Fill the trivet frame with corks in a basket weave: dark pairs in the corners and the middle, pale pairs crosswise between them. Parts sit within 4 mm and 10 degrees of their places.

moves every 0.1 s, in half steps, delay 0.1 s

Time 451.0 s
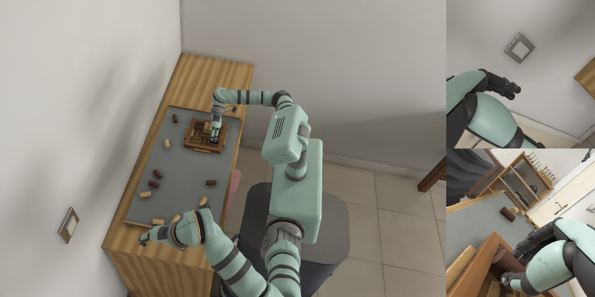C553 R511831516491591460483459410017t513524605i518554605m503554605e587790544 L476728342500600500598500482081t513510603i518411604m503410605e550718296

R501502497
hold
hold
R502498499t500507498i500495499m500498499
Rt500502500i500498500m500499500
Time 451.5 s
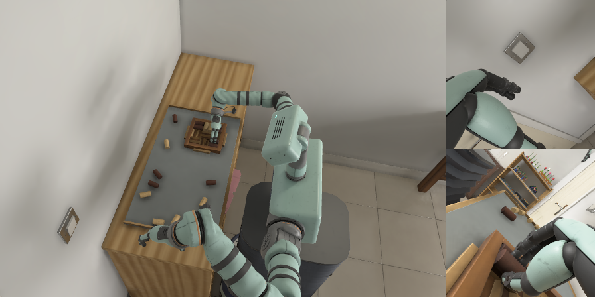C553 R511832516491591460483459411017t513524605i518554605m503554605e587791544 L476728342500600500598500482081t513510603i518411604m503410605e550718296

R502498499t500499500i500501500m500501500
Ri500501500m500501500
R502498499t500498500i500502500m500502500
R502494499t500497500i500503500m500503500
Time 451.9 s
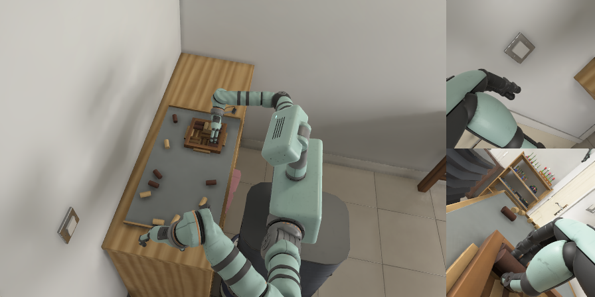C553 R511832516491591460483459410019t513523605i518555606m503556605e587791544 L476728342500600500598500482081t513510603i518411604m503410605e550718296

R502486499t500493500i500507500m500506500
R501478497t500491500i500509500m500508500
R498466492502506499500t500493500
R489460485504514499500
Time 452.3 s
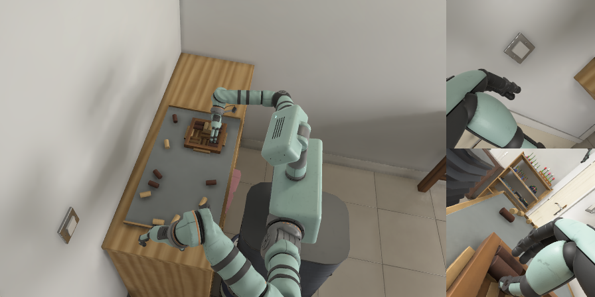C553 R511830516491591460483459410031t512517605i518561606m503561605e587790544 L476728342500600500598500482081t513510603i518411604m503410605e550718296

R471468467508534498500t500499500
R453480446511552494500
R441490435514566491500
R434496431516572491500
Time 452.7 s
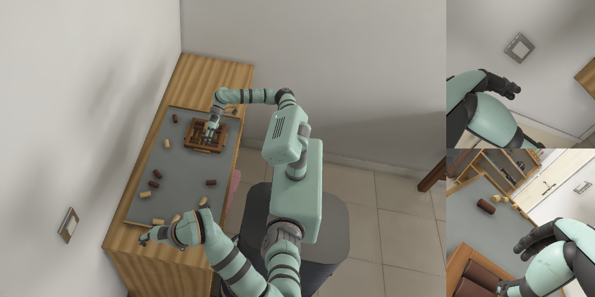C553 R505824509485594469460466415039t512514605i518565606m503565605e590787545 L476728342500600500598500482081t513510603i518411604m503410605e550718296

R435494430512568492500
R443494434508562491500e436486504
R441494435507562489500e420556482
R432494432506570487500
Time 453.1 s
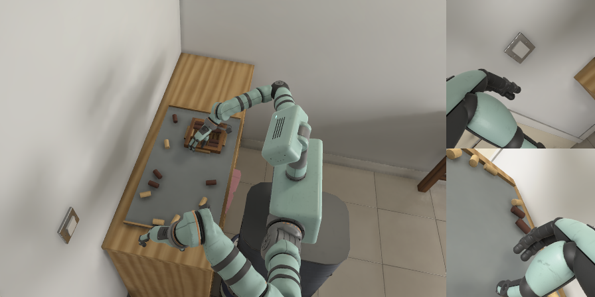C553 R491824494483598488420479444039t512514605i518565606m503565605e581779547 L476728342500600500598500482081t513510603i518411604m503410605e551717296

R425494430506578486500
R422494428504578486500
R422494427501578485500
R425494425499576484500
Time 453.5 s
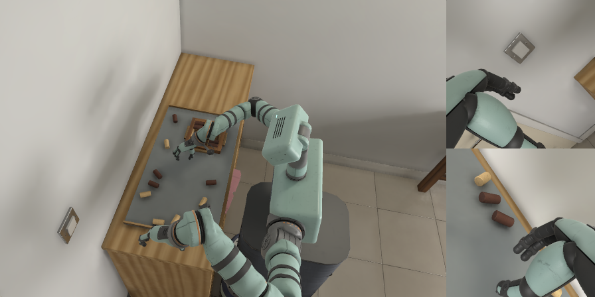C553 R476824479491600499401491494039t512514605i518565606m503565605e553796534 L476728342500600500598500482081t513510603i518411604m503410605e551717296

R428492427499576484500
R429494429495576485500
R429496430491574486500
R427498431490574489500
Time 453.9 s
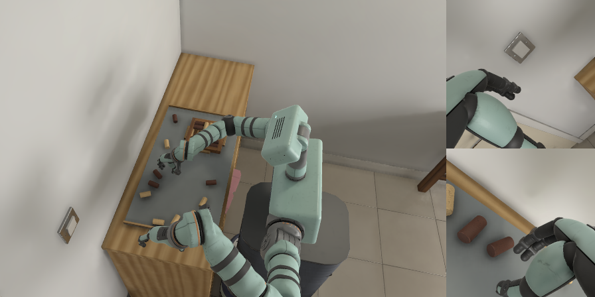C553 R459823463504600497414505551039t512514605i518565606m503565605e525799507 L476728342500600500598500482081t513510603i518411604m503410605e551718296

R430504432488574489500
R435516435487570492500
R449522445490558495500
R467520464493540498500
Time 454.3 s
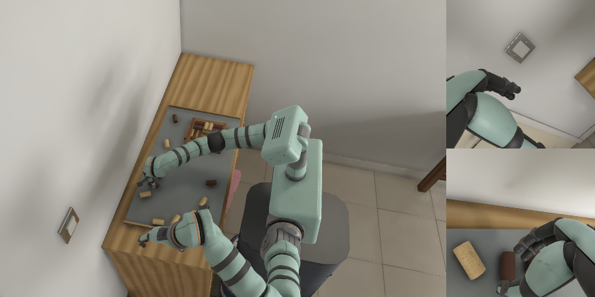C553 R444826447509598483455519587039t512514605i518565606m503565605e511789477 L476728342500600500598500482081t513510603i518411604m503410605e551718296

R484512482496524501500
hold
hold
hold
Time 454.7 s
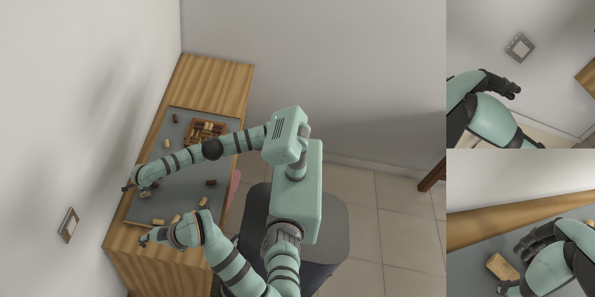C553 R438829441507597478474523594039t512514605i518565606m503565605e509781464 L476728342500600500598500482081t513510603i518411604m503410605e551717296

hold
R504498501
R504500501t500503500i500496500m500497500
R507514502t500506500i500494500m500495500
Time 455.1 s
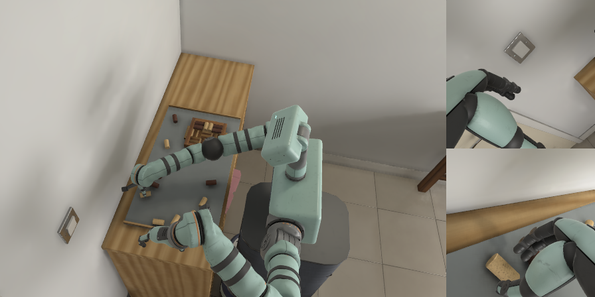C553 R438829441506597478474522594039t512514605i518565606m503565605e509781464 L476728342500600500598500482081t513510603i518411604m503410605e551717296

R507526502i500494500m500495500
R507526502t500505500i500493500m500495500
R507518502t500505500i500493500m500495500
R505508503i500493500m500495500
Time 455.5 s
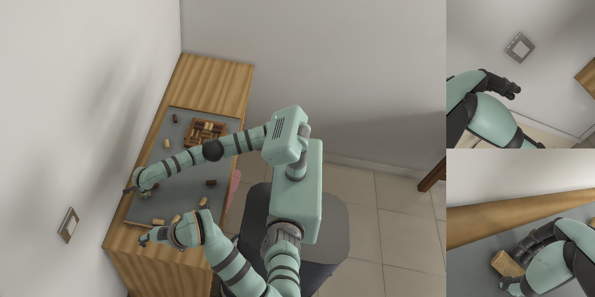C553 R439834441506597479474522594027t513519605i518558606m503559605e509783463 L476728342500600500598500482081t513510603i518411604m503410605e551717296

Rt500505500i500493500m500494500
R504496501t500500499i500497500m500494500
Ri500499499m500494500
Rt501505499i500495498m500499499
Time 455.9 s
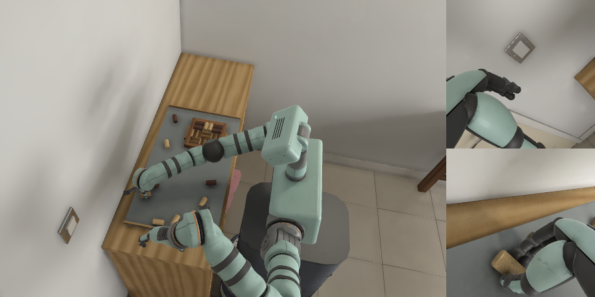C553 R439836441506597479474522594019t512521605i518553606m503553606e510784463 L476728342500600500598500482081t513510603i518411604m503410605e551717296

R504494501t501511498i500493498
R504482501t501513498m501500499
R505468503t501511498i499493498m501498499
R509454510501496502500t501509498i499492498
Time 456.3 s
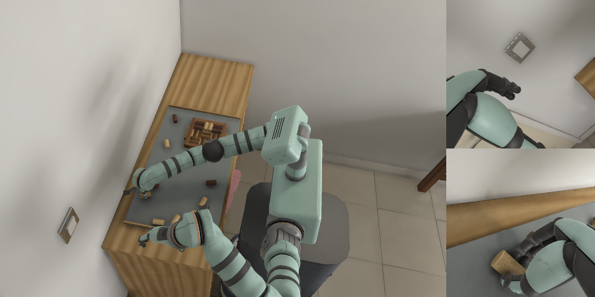C553 R439834441506597478474522594018t513522604i518552606m503553605e510783463 L476728342500600500598500482081t513510603i518411604m503410605e551717296

R515444520503492501500
R531454549509484501500e508528569
R547470575514474506500e520538607
R561486592517466507500e536542625
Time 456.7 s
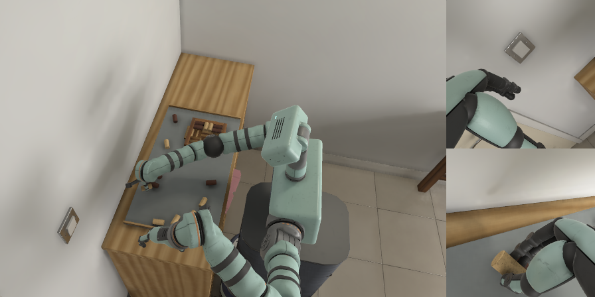C553 R442824447506598482467519592017t513522605i518552606m504553605e510787473 L476729342500600500598500482081t513510603i518411604m503410605e551718296

R569494602519462506500
R570498606520460508500
R570498606518460511500
R570500606518460511500
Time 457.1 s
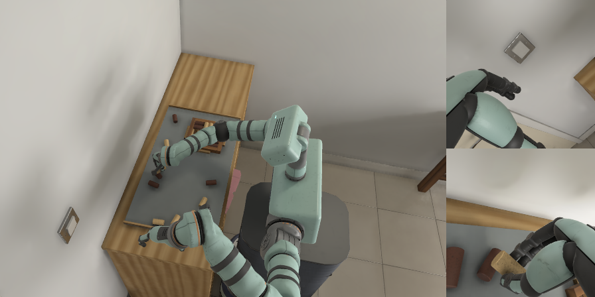C553 R455823469501600497441503581017t513522605i518552606m504553605e521796502 L476728342500600500598500482081t513510603i518411604m503410605e551718296

R571502608517460513500
R569500608513462515500e625486613
R569500608513462515500e637464605
R571500608512460517500e648434595
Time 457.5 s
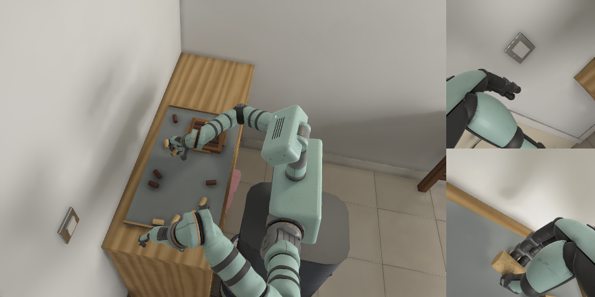C553 R469823493488599507420486559017t513522605i518552606m504553605e544796529 L476728342500600500598500482081t513510603i518411604m503410605e551718296

R570500606511460520500e653408577
R564506601509462520500e643394552
R559512592506466519500
R545512567504474513500
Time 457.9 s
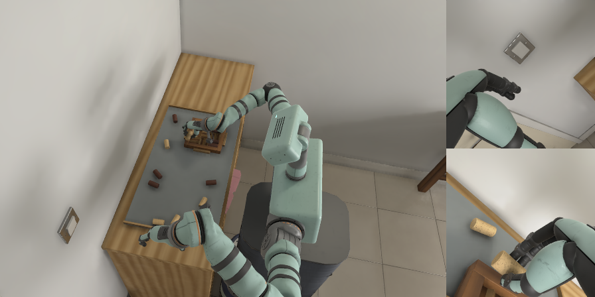C553 R483824517471595510410470531017t513522605i518552606m504553605e578777548 L476728342500600500598500482081t513510603i518411604m503410605e550718296

R530512541502482508500
R515508520
R506500504500498500500
hold
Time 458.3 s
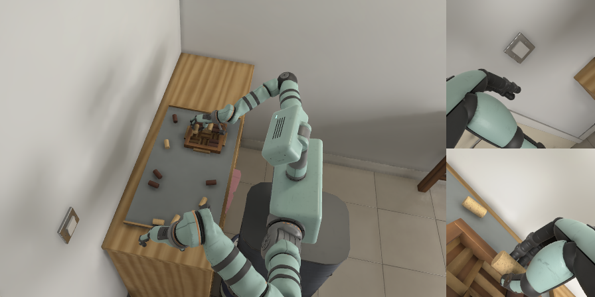C553 R489827528463593507409463517017t513522605i518552606m504553605e589766549 L476728342500600500598500482081t513510603i518411604m503410605e550718296

hold
R497506499496504506500
R496516499494506508500
R496518501496504506500
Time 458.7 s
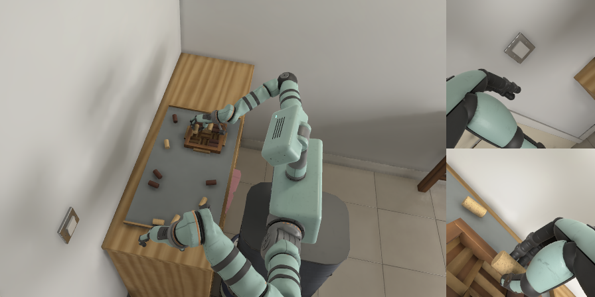C553 R489827528462592506409462518017t513522605i518552606m504553605e589768549 L476728342500600500598500482081t513510603i518411604m503410605e550718296

R496516501
R497512499
R499506498
R502502499
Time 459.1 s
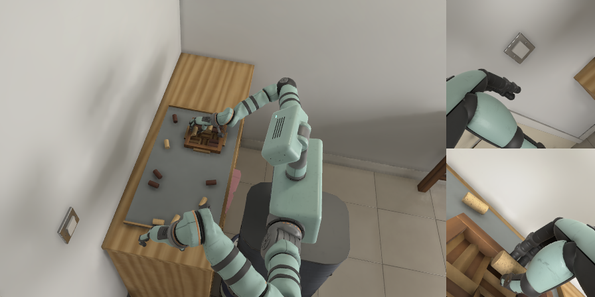C553 R487832528460592505411460521017t513522605i518552606m504553605e590774548 L476728342500600500598500482081t513510603i518411604m503410605e550718296

hold
hold
hold
R500498500t501507498i500494498
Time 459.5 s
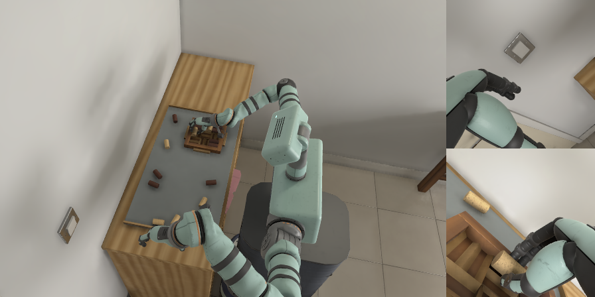C553 R487832528460592505411460521017t513522605i518552606m504553605e590775548 L476728342500600500598500482081t513510603i518411604m503410605e550718296

Rt500502500i500498500m500499500
R502500499t500499500i500501500m500501500
Rt500499500i500502500m500502500
R502496499t500499500i500502500m500503501
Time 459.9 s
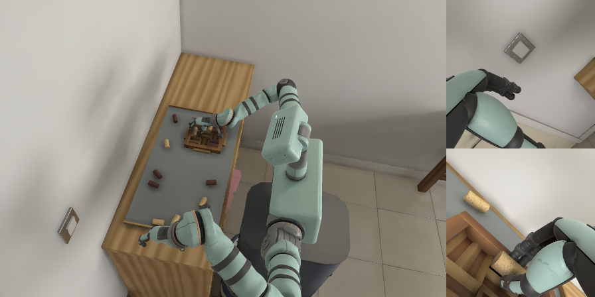C553 R487832528460592505411460521020t512521605i518553606m504553605e590775548 L476728342500600500598500482081t513510603i518411604m503410605e550718296

R502494499t500498500i500503500m500503501
R502486499t500495500i500507500m500506500
R502476499t500491500i500512499m500510500
R494464496499498498500t500494500
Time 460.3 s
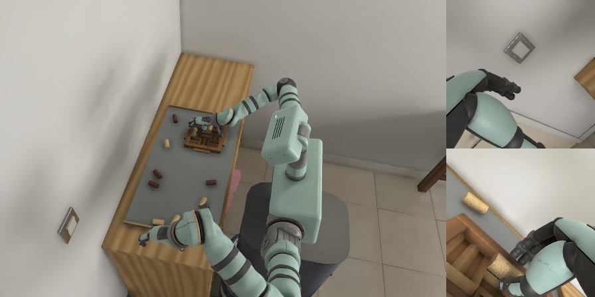C553 R487831528460592505411460521028t512517605i518558606m504558606e590774548 L476728342500600500598500482081t513510603i518411604m503410605e550718296

R484458490498494494500t500498500i500505499m500505500
R462468479498486486500
R437480468499476477500
R420488461499470471500
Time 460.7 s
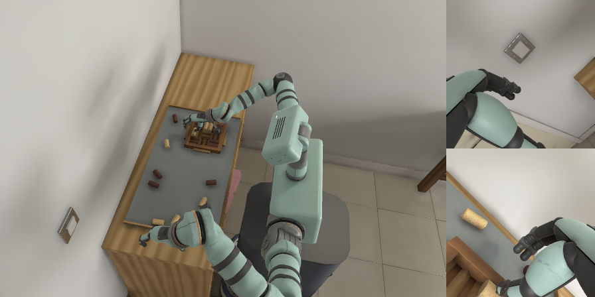C553 R481824525468595502406468514039t512514605i518565605m504565606e584767549 L476728342500600500598500482081t513510603i518411604m503410605e550718296

R411494453500466468500
R410504449503466470500
R417514451503468472500
R440516463503474478500
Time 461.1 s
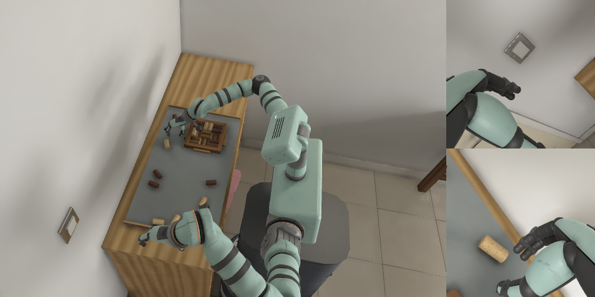C553 R462826514491600498401491489038t512514605i518565605m504565606e560769546 L476728342500600500598500482081t513510603i518411604m503410605e550718296

R465514476505484488500
R486506488503494495500
hold
R502496499
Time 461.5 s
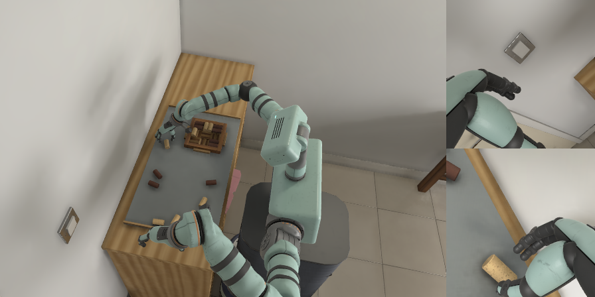C553 R455829510501600500402501479038t512514605i518565605m504565606e547773539 L476728342500600500598500482081t513510603i518411604m503410605e551718296

hold
hold
hold
R502514499t500507500i500495500m500494500
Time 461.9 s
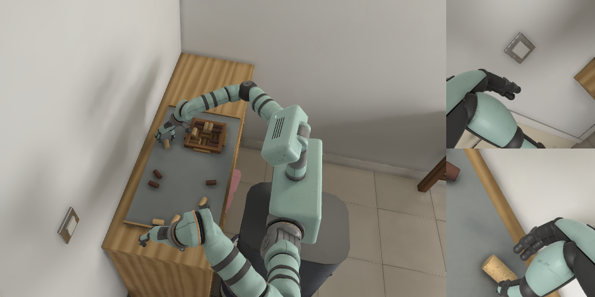C553 R455829510500600500402500479038t512514605i518565605m504565606e546773539 L476728342500600500598500482081t513510603i518411604m503410605e551718296

R502530499
R500528500t500507500i500495500m500494500
R503518501501498502500t500506500i500495500m500494500
R502508499t500505500i500495500m500494500
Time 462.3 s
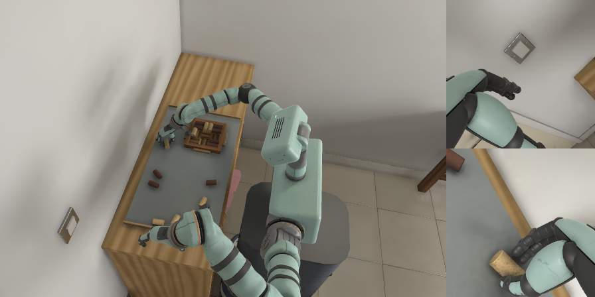C553 R455835510500600500402500479026t512521605i518560605m504559606e546776539 L476728342500600500598500482081t513510603i518411604m503410605e551718296

R502500499500500500500t500505500i500495500m500494500
Ri500495500m500494500
Ri500499500m500498499
Rt501507498i499498499m500498498
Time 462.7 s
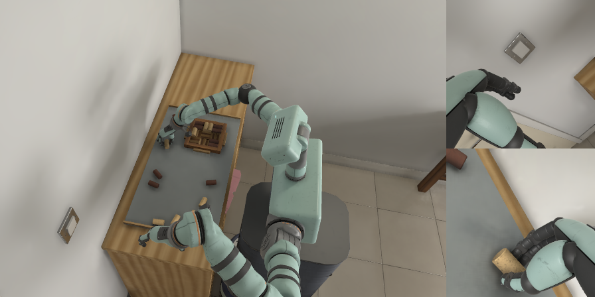C553 R455835510500600500402500478018t512523605i518555606m504554606e546777538 L476728342500600500598500482081t513510603i518411604m503410605e551718296

R502496499t501511497i499496499m500498498
R502484499
R502468499i500494499m500495499
R509452503499502503500i500494498
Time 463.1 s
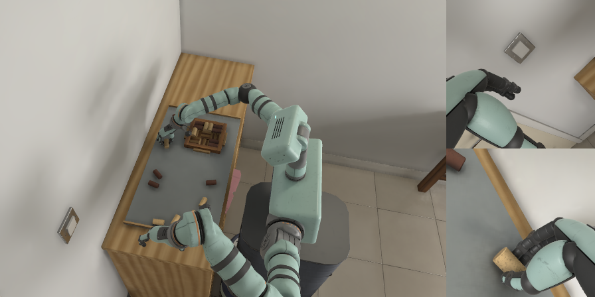C553 R455833510500600500402500479017t513525605i517556606m504555605e546776539 L476728342500600500598500482081t513510603i518411604m503410605e550718296

R524444509500506506500
R553456521498514513500
R580474533496522520500
R601488541498528526500
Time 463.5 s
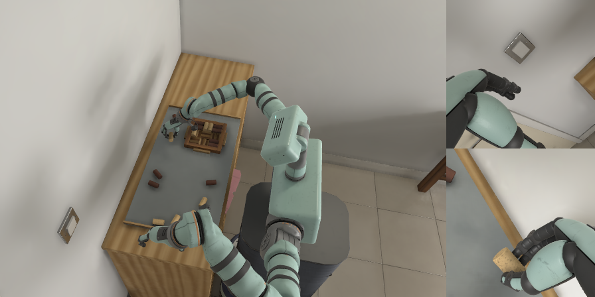C553 R463824513492600499401492487017t513525605i518555605m504554606e554770543 L476728342500600500598500482081t513510603i518411604m503410605e550718296

R613498543499532530500
R614508541501530529500
R605514538502528527500
R578514527502520520500
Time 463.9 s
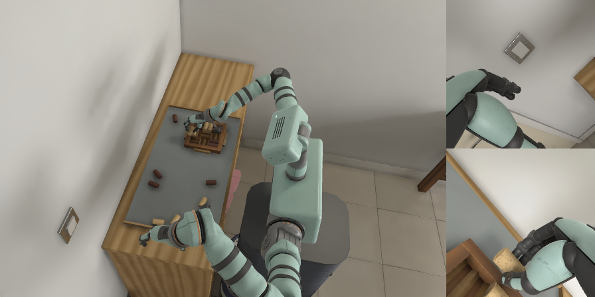C553 R486824524471596503405471509017t513525605i518555605m504554606e580761549 L476728342500600500598500482081t513510603i518411604m503410605e551718296

R547512516502512512500
R524508509502508506500
hold
hold
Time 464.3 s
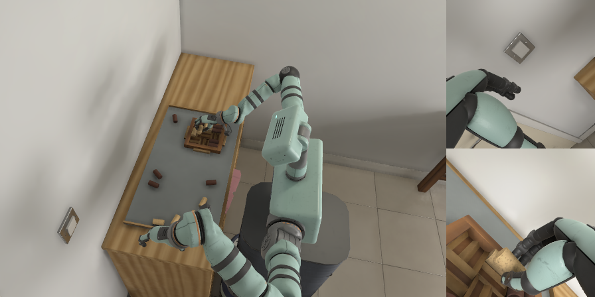C553 R495827527463593507409463517017t513525605i518555605m504554606e590758549 L476728342500600500598500482081t513510603i518411604m503410605e550718296

hold
R500506500505494503500
R498514501510490505500
R498516501508492504500t499510497i500495499
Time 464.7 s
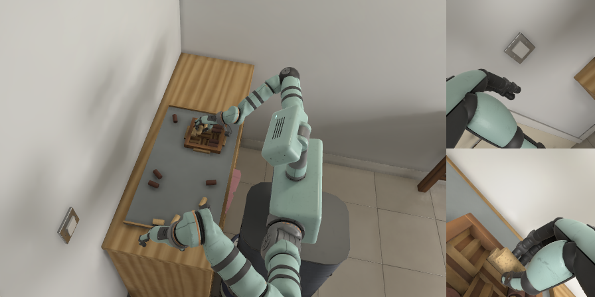C553 R494828527462592508409461513017t513525605i518555605m504554606e590759549 L476728342500600500598500482081t513510603i518411604m503410605e550718296

R498516501
R498512501
R499506498
hold
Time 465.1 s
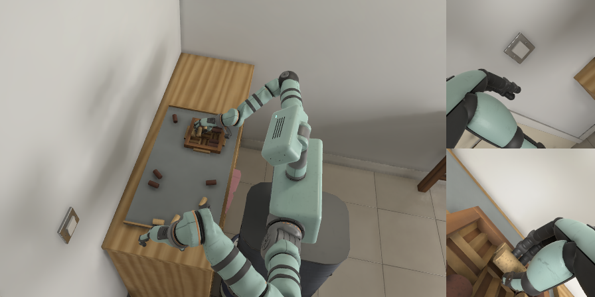C553 R493832527461591509409460510017t512525605i518555605m504554606e590764549 L476728342500600500598500482081t513510603i518411604m503410605e550718296

hold
R502498499t501507498i500496499m500496498
R502500499t500502500i500499500m500499500
Rt500499500i500501500m500501500
Ri500501500m500501500
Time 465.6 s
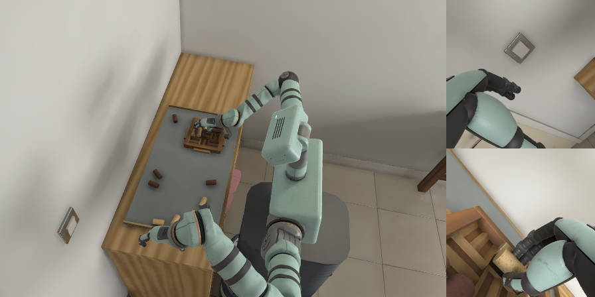C553 R493832527460591510409460510018t512525605i518555605m504555606e590765549 L476728342500600500598500482081t513510603i518411604m503410605e550718296

R503498501t500497500i500502500m500501500
R503494501t500496500i500502500m500502500
R502486499t500492500i500506500m500506499
R501478497t500491500i500506500m500507499
